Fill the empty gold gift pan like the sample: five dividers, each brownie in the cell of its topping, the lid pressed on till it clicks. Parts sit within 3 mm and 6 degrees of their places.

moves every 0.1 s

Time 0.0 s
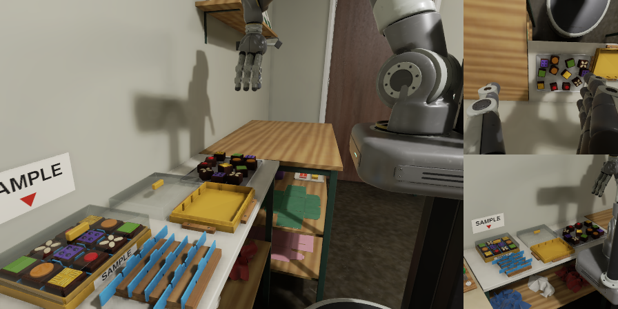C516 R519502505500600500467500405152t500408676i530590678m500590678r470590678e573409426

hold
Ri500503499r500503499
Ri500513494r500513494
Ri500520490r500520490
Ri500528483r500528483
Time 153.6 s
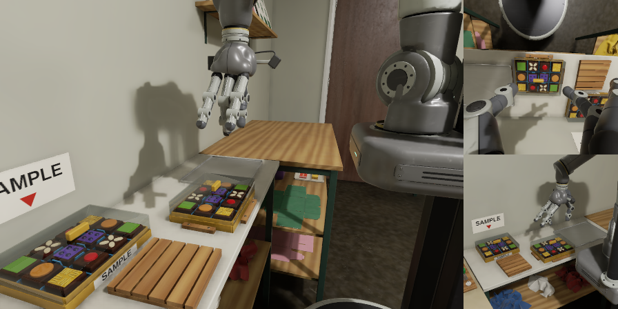C516 R501522407499600497469497405087t500444676i530624657m500554678r470625657e584401395

hold
hold
hold
hold
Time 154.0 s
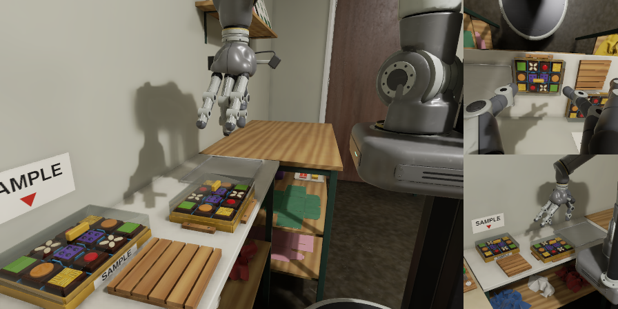C516 R501522407499600497469497405087t500444676i530624657m500554678r470625657e584401395

hold
hold
hold
hold
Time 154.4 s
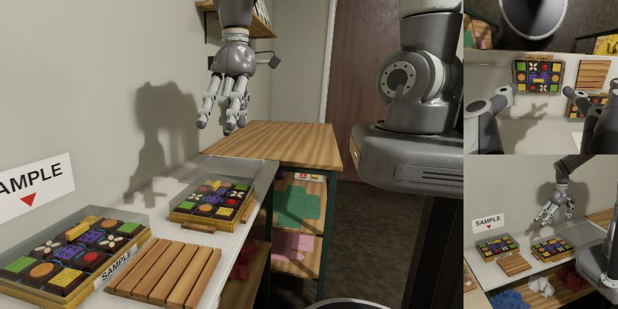C516 R501522407499600497469497405087t500444676i530624657m500554678r470625657e584401395

done
